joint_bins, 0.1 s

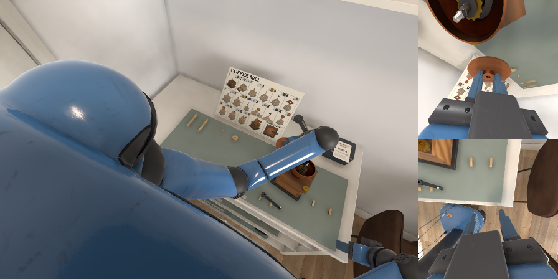R joints 20 -5 124 11 -108 -41, 415 -292 173, 23 11 -97, 43 -90 0, 47. L joints -26 30 81 -27 -102 -111, 616 66 218, 29 35 -89, -78 63 0, 26. Torso joints 730. Base. Camera 82 47 882, 40 37 -84, 67 -74 0

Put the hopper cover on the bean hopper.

128 128 128 128 128 128 127 119 133 127 126 121 131 55 128 128 128 128
